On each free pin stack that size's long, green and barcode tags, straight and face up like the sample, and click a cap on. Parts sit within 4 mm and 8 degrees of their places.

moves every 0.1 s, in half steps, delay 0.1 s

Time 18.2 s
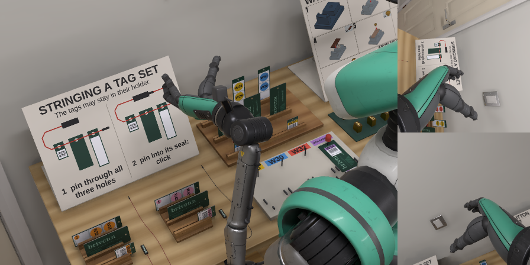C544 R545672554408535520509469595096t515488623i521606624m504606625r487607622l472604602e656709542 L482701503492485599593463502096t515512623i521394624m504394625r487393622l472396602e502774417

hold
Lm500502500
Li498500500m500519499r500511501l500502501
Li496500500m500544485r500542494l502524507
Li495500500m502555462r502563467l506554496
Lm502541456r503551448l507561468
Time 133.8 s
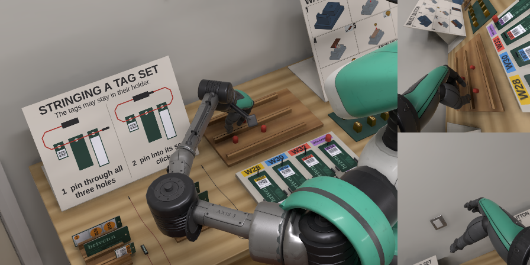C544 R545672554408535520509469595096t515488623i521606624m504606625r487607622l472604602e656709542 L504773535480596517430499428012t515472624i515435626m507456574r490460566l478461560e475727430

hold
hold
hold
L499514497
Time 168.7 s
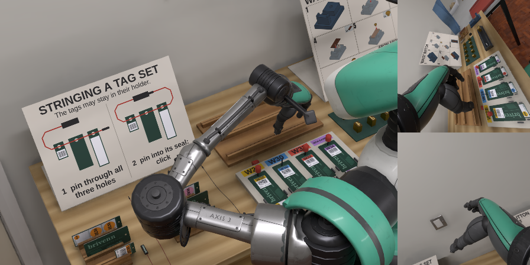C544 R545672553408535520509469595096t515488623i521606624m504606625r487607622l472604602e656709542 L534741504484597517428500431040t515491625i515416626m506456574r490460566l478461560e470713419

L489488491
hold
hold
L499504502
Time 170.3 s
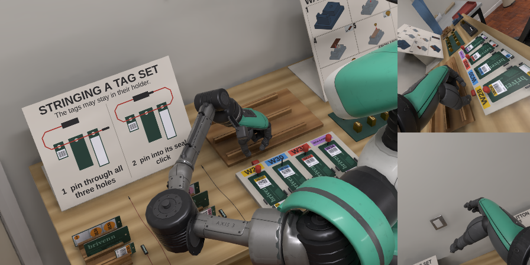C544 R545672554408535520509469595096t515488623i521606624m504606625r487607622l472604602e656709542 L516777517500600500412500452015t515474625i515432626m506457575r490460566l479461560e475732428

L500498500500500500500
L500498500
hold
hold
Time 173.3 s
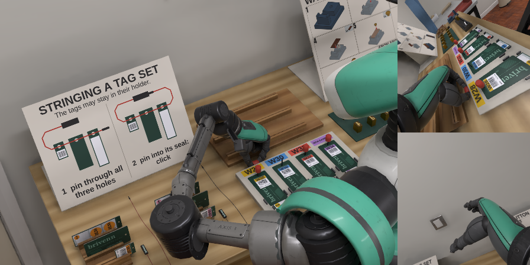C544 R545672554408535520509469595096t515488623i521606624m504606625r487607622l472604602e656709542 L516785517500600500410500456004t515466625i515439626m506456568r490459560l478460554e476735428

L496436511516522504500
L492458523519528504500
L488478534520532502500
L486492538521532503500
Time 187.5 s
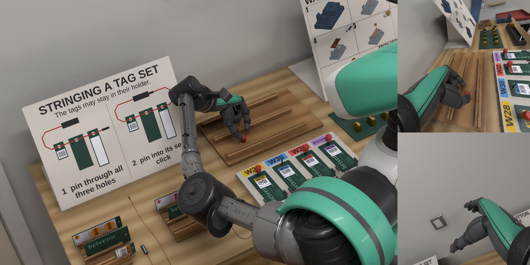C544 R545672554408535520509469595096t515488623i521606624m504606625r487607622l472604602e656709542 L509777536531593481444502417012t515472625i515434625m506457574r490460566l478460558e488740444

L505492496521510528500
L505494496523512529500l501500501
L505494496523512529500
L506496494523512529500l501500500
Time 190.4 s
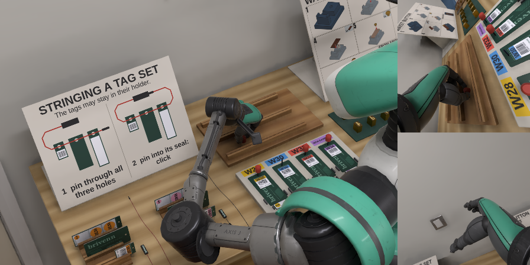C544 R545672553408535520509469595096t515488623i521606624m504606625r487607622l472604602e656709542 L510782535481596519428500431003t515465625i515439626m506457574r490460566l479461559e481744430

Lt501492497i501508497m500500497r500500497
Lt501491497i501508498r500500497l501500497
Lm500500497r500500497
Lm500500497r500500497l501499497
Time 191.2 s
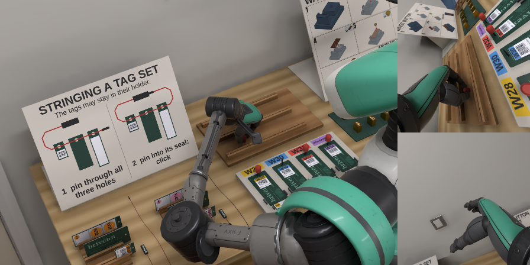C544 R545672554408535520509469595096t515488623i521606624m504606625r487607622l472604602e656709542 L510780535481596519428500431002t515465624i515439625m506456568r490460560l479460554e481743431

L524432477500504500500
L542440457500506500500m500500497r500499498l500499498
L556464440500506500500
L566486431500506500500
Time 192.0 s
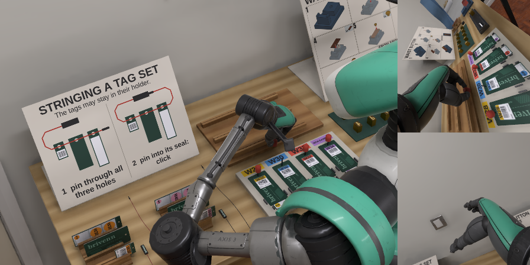C544 R545672553408535520509469595096t515488623i521606624m504606625r487607622l472604602e656709542 L531769514482596522423500436002t515465624i515439625m506455563r490458556l478458551e476742421

L517516482
L506506494
hold
hold
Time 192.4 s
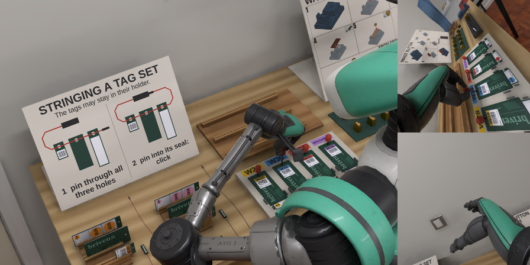C544 R545672554408535520509469595096t515488623i521606624m504606625r487607622l472604602e656709542 L533771512482596522423500437002t515465624i515439625m506455563r490458556l478458551e477744420

L501506498
L500510496
L500512496
L499510497
hold
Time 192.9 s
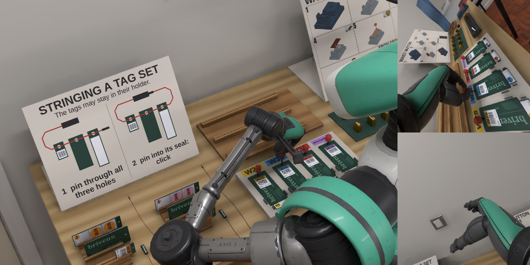C544 R545672553408535520509469595096t515488623i521606624m504606625r487607622l472604602e656709542 L533773511482596522423500437002t515465624i515439625m506455563r490458556l478458551e477745419

hold
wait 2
L499500502
L499502502
L499504502
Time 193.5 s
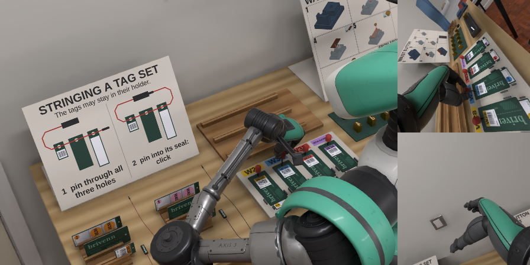C544 R545672553408535520509469595096t515488623i521606624m504606625r487607622l472604602e656709542 L533774511482596522423500437002t515465624i515439625m506455563r490458556l478458551e477745419

L500506500
L500506500
L498506499
hold
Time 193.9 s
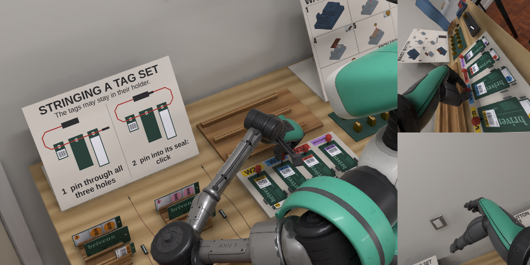C544 R545672554408535520509469595096t515488623i521606624m504606625r487607622l472604602e656709542 L533775511482596522423500437002t515465624i515439625m506455563r490458556l478458551e477745419

hold
hold
L501504498t501488496i502513496r500499500
L501506498t501486495i503515495
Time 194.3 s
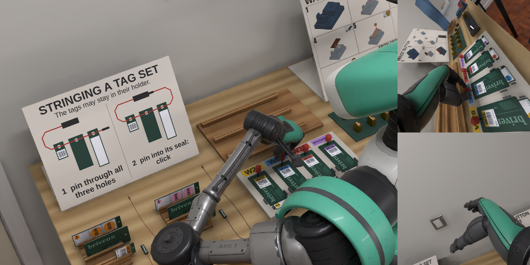C544 R545672554408535520509469595096t515488623i521606624m504606625r487607622l472604602e656709542 L533776511482596522423500437002t515465624i516440625m506455563r490458556l478458551e477745418

L500508500t501485495i503516495
L500508500
L501510498i502516494
L501512498
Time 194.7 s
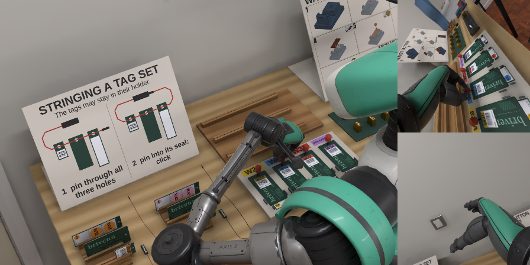C544 R545672553408535520509469595096t515488623i521606624m504606625r487607622l472604602e656709542 L533777511482596522423500437001t514464624i516440625m506455563r490457556l478458551e477746418

L500514500
L500516500
L498516499t504485495i502515495
L498514499
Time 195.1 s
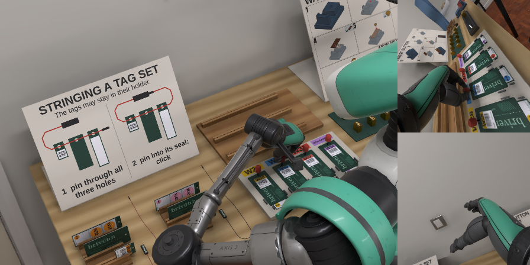C544 R545672553408535520509469595096t515488623i521606624m504606625r487607622l472604602e656709541 L533777511482596523423501437002t513464624i516441625m506455563r490457556l478458551e477746418

L497506501
L499500502
L499496502
L500496500
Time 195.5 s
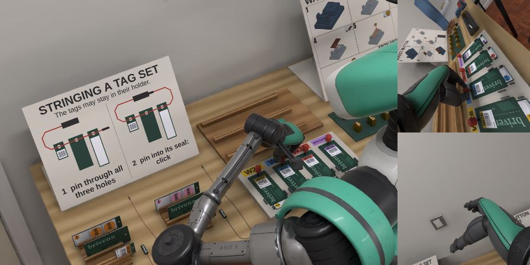C544 R545672553408535520509469595096t515488623i521606624m504606625r487607622l472604602e656709542 L533777511482596522423500437002t514464624i516440625m506455563r490457556l478458551e477746418

L500496500
hold
hold
Lt502492498i501508498
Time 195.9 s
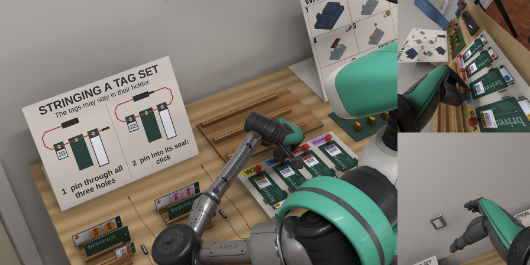C544 R545672554408535520509469595096t515488623i521606624m504606625r487607622l472604602e656709542 L533777511482596522423500437002t514464624i516440625m506455563r490457556l478458551e477746418

Lt499500500i500501500
Lt500501500i500499500
Lt500501500i500499500
Lt500502500i500498500
Lt500502500i500497500
Lt500505500i499496500m500501504r500502503l500501503
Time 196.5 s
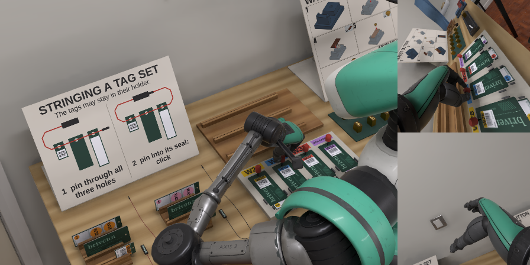C544 R545672553408535520509469595096t515488623i521606624m504606625r487607622l472604602e656709542 L533777511482596522423500437006t514467625i516437626m506455563r490457556l478458551e477746418

Lt501504500r500503504
Lm500501508r500502506l501502506
Ll500501504
Ll500500503
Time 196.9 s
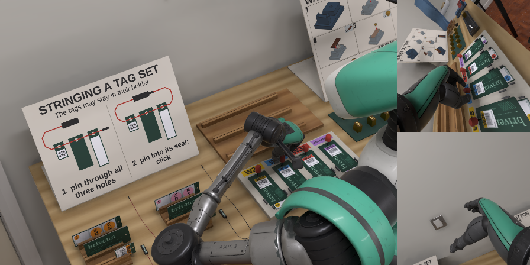C544 R545672554408535520509469595096t515488623i521606624m504606625r487607622l472604602e656709542 L533777511482596522423500437011t515471625i515433626m507457569r490460561l478460555e477746418

Lt500501500m500500502r500500502l500500502
L500482500m500500502r500500502
L498452499m500500502r500500502
L494422494t500505500i500496500m500500502r500500502l501500501
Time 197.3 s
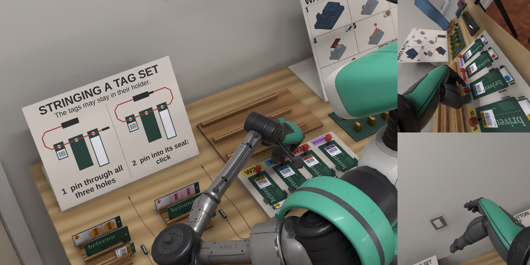C544 R545672554408535520509469595096t515488623i521606624m504606625r487607622l472604602e656709542 L533774511482596522423500437012t515472624i515433626m507457572r490460564l478460558e477744419

L487406486t500510500i500491500m500499502
L476406473t500515500i500486500
L461416460t500514500i500486500l500501501
L451424448
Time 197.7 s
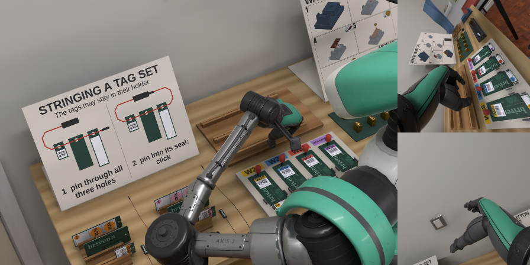C544 R545672554408535520509470595096t515488623i521606624m504606625r487607622l472604602e656709542 L529756507482596522423500437030t515484625i515422626m507456575r490460566l479460559e473737417

L445430442
L450440447e482466446
L459452459
L475470475
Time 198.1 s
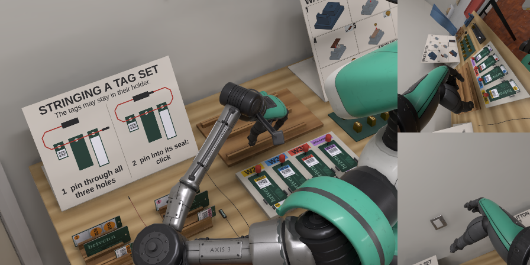C544 R545672553408535520509469595096t515488623i521606624m504606625r487607622l472604602e656709542 L519742496482596522423501437039t515490625i515416626m507456575r490460566l478461560e469730406

L490486490
hold
hold
hold
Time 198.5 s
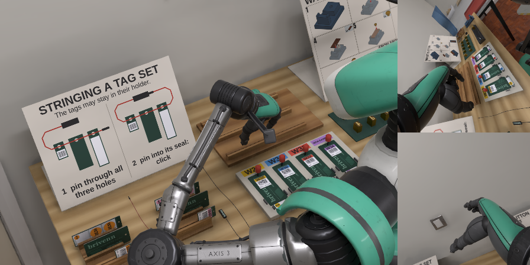C544 R545672554408535520509469595096t515488623i521606624m504606625r487607622l472604602e656709542 L517739494482596522423500437039t515490625i515416626m507456575r490460566l478461560e469729405

hold
hold
hold
hold
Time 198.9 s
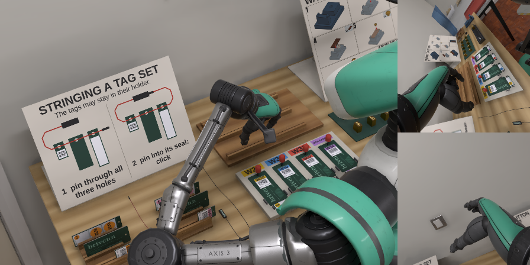C544 R545672553408535520509469595096t515488623i521606624m504606625r487607622l472604602e656709542 L517739494482596522423500437039t515490625i515416626m507456575r490460566l478461560e469729405

hold
hold
hold
hold
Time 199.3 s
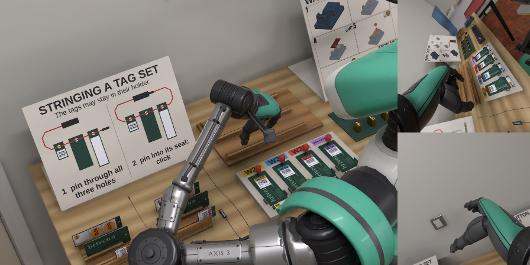C544 R545672553408535520509469595096t515488623i521606624m504606625r487607622l472604602e656709542 L517739494482596522423500437039t515490625i515416626m507456575r490460566l478461560e469729405

done
